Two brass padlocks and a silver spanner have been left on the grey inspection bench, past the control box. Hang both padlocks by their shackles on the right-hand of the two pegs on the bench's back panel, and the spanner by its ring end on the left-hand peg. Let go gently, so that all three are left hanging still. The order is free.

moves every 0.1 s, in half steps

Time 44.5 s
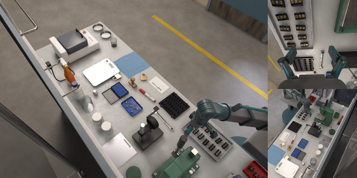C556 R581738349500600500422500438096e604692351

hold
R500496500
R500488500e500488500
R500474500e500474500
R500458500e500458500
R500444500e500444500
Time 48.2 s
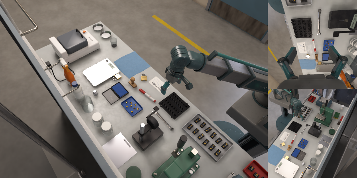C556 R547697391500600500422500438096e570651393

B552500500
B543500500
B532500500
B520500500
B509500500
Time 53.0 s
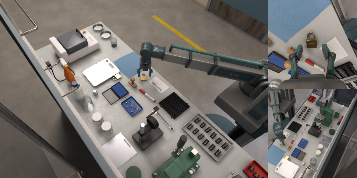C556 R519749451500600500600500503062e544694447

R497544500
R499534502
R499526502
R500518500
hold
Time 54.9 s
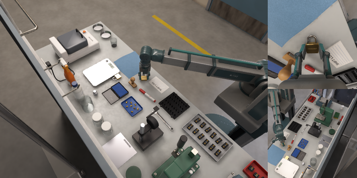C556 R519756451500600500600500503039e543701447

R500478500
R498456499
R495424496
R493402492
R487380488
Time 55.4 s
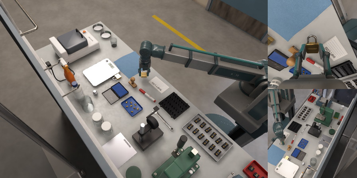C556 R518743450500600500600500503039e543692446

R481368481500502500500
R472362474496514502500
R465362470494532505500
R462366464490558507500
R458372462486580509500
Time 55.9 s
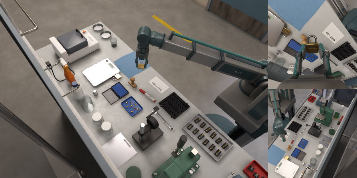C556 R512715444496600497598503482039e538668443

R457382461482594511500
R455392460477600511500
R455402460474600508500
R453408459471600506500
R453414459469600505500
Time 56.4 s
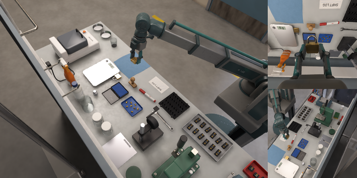C556 R502694436485598487563500422039e535649441

R453418459468600504500
R456422458464598501500
R453426459461598499500
R453428459458596497500
R452430457456596495500
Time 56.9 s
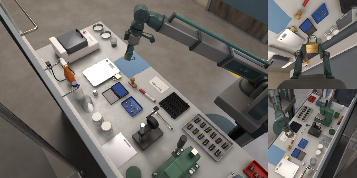C556 R493678427472593478499476403039e532637438

R452432457456594493500
R450432456453594490500
R450434453449592488500
R449436455447590488500
R447436454445588487500
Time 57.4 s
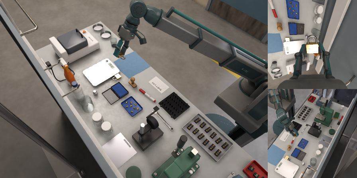C556 R482665418461586469440450437039e527628435

R445436453443586486500
R444436451441584482500
R442438448438582480500
R440438446437580478500
R437438444435580477500
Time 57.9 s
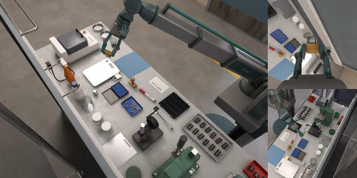C556 R470652408450577460415448505039e521620430

R434438442433578476500
R429438438430576474500
R421436432428572472500
R416438429430566474500
R418444433438556477500
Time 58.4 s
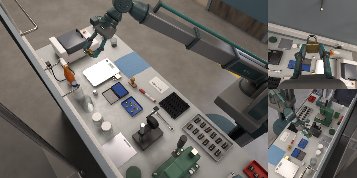C556 R454639394441566453427482566039e511614422

R426454439450544481500
R442466450469528488500
R457476464485514494500
R474486478
R487492488
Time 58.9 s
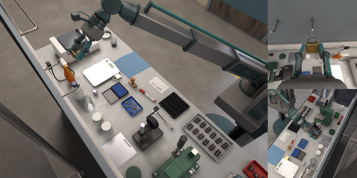C556 R444633386438562452438500579039e502610415

hold
hold
hold
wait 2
R489498495
R478496486
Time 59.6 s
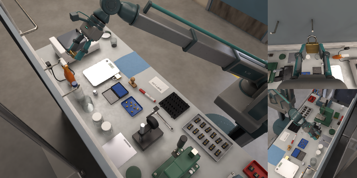C556 R443633385438562451438500579039e501609414

R467498481500498500500
R465502477
R468508479
R474512481499500502500
R481516486496500505500
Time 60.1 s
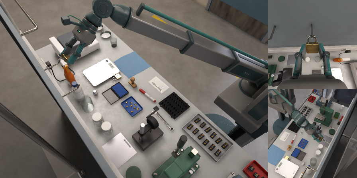C556 R436634381438562451438500578039e494610410

R484518488494500508500
R487518491493500510500
R488518489490500510500
R488518489487500515500
R488518489483500520500
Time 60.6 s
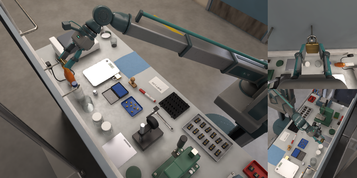C556 R434638378434553447437500578039e493617410

R485516489477500528500
R487516488475500531500
R484514488471500536500
R484510488471500536500
R481508486474500533500
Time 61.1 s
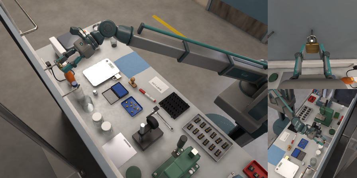C556 R430641376425526439437500578039e496633412

R477506483477502528500
R475506480481502523500
R472504477483500520500
R471506476487500518500
R471508476488500516500
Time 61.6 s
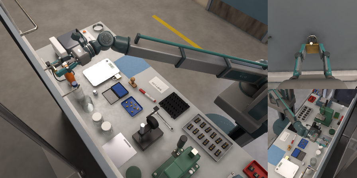C556 R425642372422507438438500578039e493645409

R475508480491500513500
R482508484493500510500
R489506492
R495504496
hold
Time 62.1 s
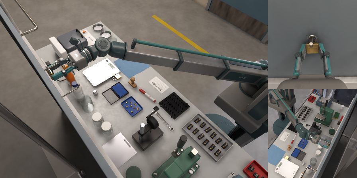C556 R422643369422500438438500578039e490651406

hold
R500500500500500500517
hold
hold
hold
hold
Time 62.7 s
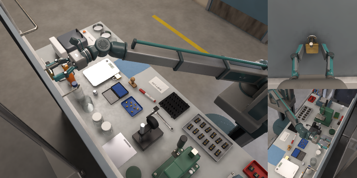C556 R422643369422500438438500578056e490651406

hold
R502500501
R513500509
R526500522
R542500533
R551500542
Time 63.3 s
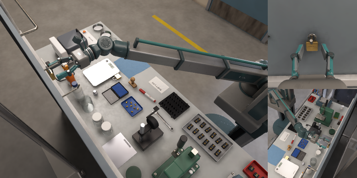C556 R425643372422500438438500578056e493651409

R555500543
R552500541
R538500530
hold
hold
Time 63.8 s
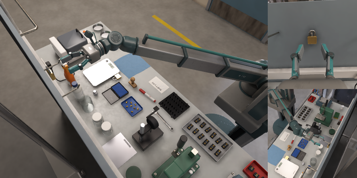C556 R434643379422500438438500578056e503651415

hold
R515506516507500498500
R532514534517500497504
R551528555530498497500
R558544570540496497508
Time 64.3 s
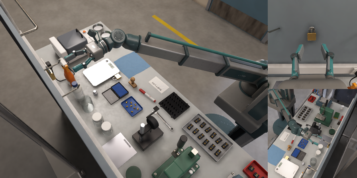C556 R438645383422506438437494578056e507650419

R559564582552494493500
R557582589560492492505
R554594592569488491500
R550600591571482490504
R546604590575478488500
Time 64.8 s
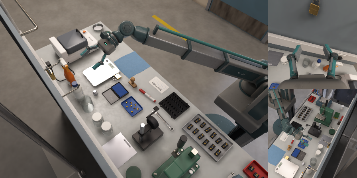C556 R450661401427535441432467565072e515650433

R542604588577474487503
R539606586576470484500
R539606583575464483503
R535606580571460480500
R534606579568458478500
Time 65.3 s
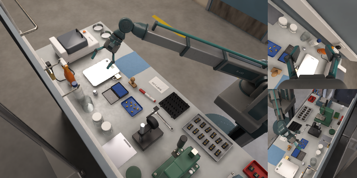C556 R459683418444570455417449524079e514652441

R532608578565454476500
R531610577562452473500
R529614578557450472500
R528618577554448470500
R527618574550450469500
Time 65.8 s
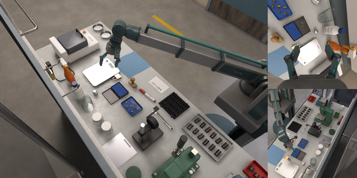C556 R465706435471593476410465474079e505660445

R527620572544450467500
R525620568537454470500
R521618563531460471500
R518610550524468478500
R512594538517478483500
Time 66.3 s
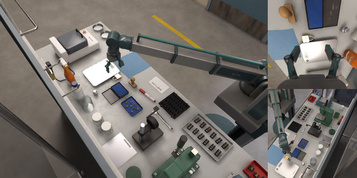C556 R470731448496600496419494441079e497679447

R508574526
R504552515
R502532507
R500516503
hold
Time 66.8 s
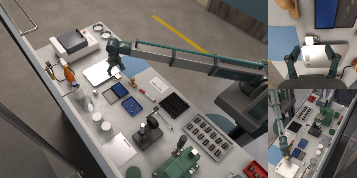C556 R471742452500600500422500437079e496688448

hold
hold
R501518498
R500534497
R500552497
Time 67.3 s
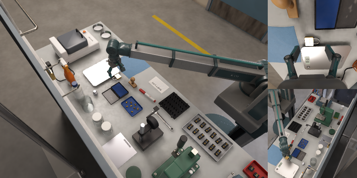C556 R471746452500600500422500437079e496690448

R498558499
R500554500
R500546500
R500536500
R500526500
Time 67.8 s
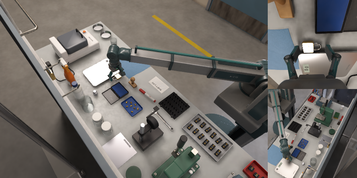C556 R471755451500600500422500437079e496700448

R500516500
hold
hold
R500502500500500500460
R500500500500500500460
R500500500500500500460
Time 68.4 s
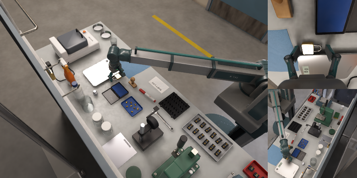C556 R471757451500600500422500437076e496701448

hold
R500500500500500500460
R500500500500500500460
R500500500500500500490
R500500500500500500490
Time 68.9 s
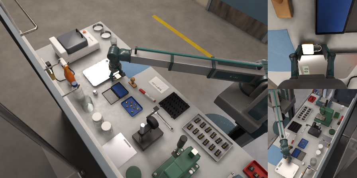C556 R471757451500600500422500437061e496701448

R500500500500500500490
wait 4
R498482499
R500460497
R499432492499500502500
R498410486498500503500
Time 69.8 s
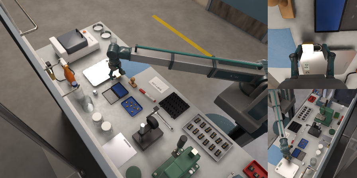C556 R471750451499600500422499437061e496697448

R497390478492500507500
R495376469490500510500
R493368462487500515500
R490368456485500517500
R488370452484500518500
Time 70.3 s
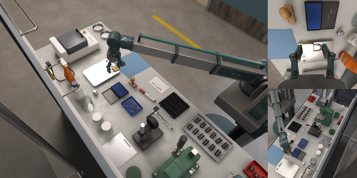C556 R469725444490599492423488438061e499675446

R488370449483500520500
R487370443483500523500
R485372442482500524500
R485374439480500525500
R483374438480500525500
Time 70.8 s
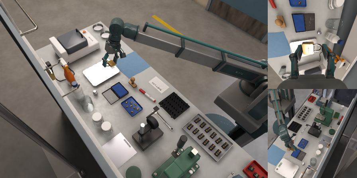C556 R466698432475595480426468441061e504654442

R480374436480500525500
R480376433480500525500
R476378431480500525500
R475380430480500525500
R473382428480500525500
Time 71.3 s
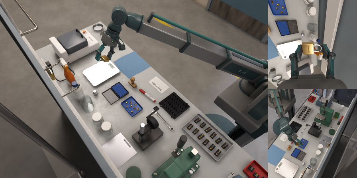C556 R461673418459585467434447447061e508636436

R471382427480500525500
R468384425481500523500
R465384422481500523500
R462388420482500521500
R457392419485500521500
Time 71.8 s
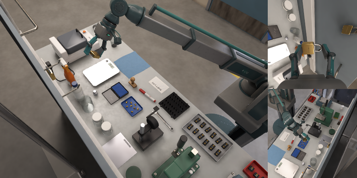C556 R454649402446572457443431455061e508621428

R453398419486500519500
R447406419487500518500
R444420427488500513500
R447438437490500510500
R455458453
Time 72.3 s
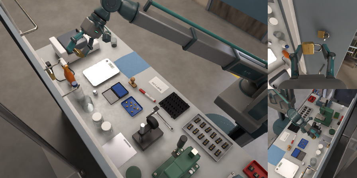C556 R444632387439563451451422461061e501609417

R466474465496500505500
R478486479
hold
R495498496
hold
hold
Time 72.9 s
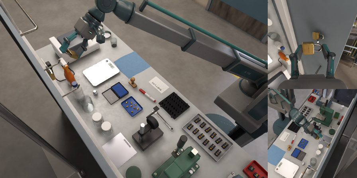C556 R440630383438561451452421462061e497607413

hold
R490498493
R481500486
R472504477
R471510476
R475514480
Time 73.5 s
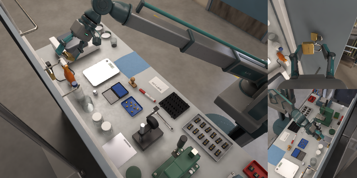C556 R436630381438561451452421462061e493607410

R480516483499500502500
R485516487496500505500
R487518488494500508500
R487518491493500510500
R487520491491500513500
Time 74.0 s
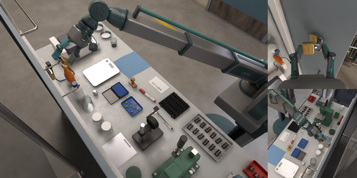C556 R432634378436558449455419464061e491612408

R487518491484500518500
R490516490478500526500
R490512490474500533500
R490510490471500536500
R487508491470500538500
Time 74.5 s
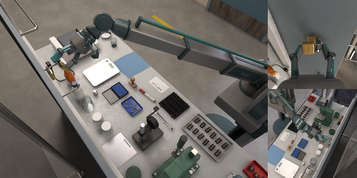C556 R430637375428538442471407476061e494626410

R485504489470500538500
R484504488471500536500
R481504486474500533500
R481506486477500528500
R484506488482500521500
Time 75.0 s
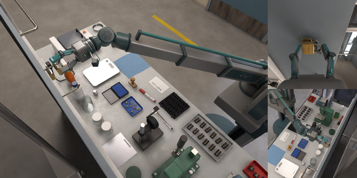C556 R426638373422507437494400495061e494642410

R490506493
hold
hold
hold
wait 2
R501500498500500500510
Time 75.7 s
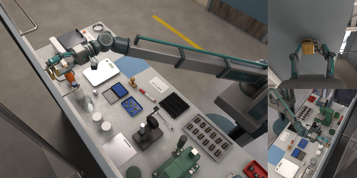C556 R425639372422500437500400500061e493647409

R498498499500500500505
hold
hold
R500500500499500502504
R500500497
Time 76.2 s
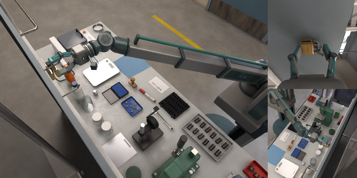C556 R425639372422500437500400500066e493647409

R500500497500500500508
hold
R498500499500500500505
R497500498
R497500498500500500510
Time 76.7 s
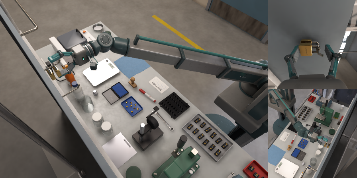C556 R424639371422500437500400500079e493647409

hold
R500500500
hold
R506500505
R518500516
R534500528
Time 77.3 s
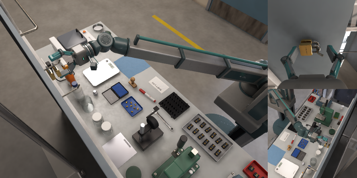C556 R425639372422500437500400500088e493647409

R548500540
R554500545
R556500546
R544500537
R529500521
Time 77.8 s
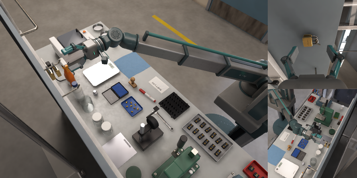C556 R435639380422500437500400500088e503647417

hold
hold
hold
R521502513502500497497
R544504525505500494493
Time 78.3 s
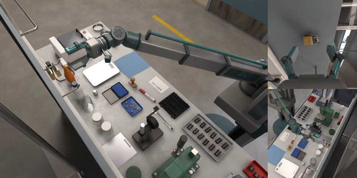C556 R438639382422501437499400499085e505647418

R576508535509500487500
R602514537515500483493
R620520533518500479500
R634526526520500475490
R639534520523500472500
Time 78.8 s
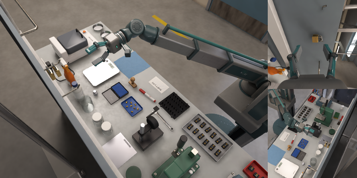C556 R461643389423518438486402488066e525643423

R642538512524500471490
R641544507526500467500
R640546501528500466490
R638552494529500464500
R637558489529500464489
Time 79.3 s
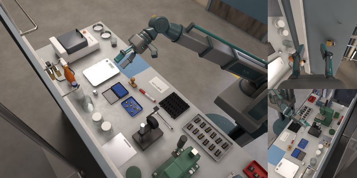C556 R490652389431546445464411471049e549638422

R635562482530500462500
R631568477530500462491
R626574473531500461500
R622580468531500461494
R616586463531500461500
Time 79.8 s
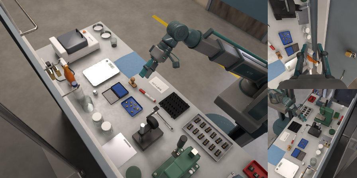C556 R516667384446573458443432454031e567638412

R611592460530500462500
R602600456528500461500
R595606455528500461500
R586612454529500464500
R577616455529500464500
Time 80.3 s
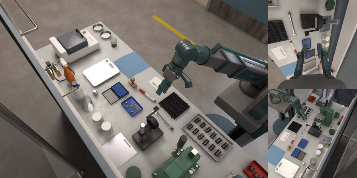C556 R536688375468591475428459443031e576647396

R571622458528500466500
R561628460525500466500
R552632463524500468500
R544634467523500472500
R536636474522500474500
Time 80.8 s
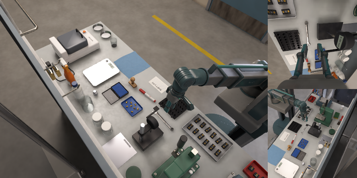C556 R548715367490599492422487439031e576665381

R527636480519500477500
R519624487513500482500
R511608491508500489500
R508582496
R504560498
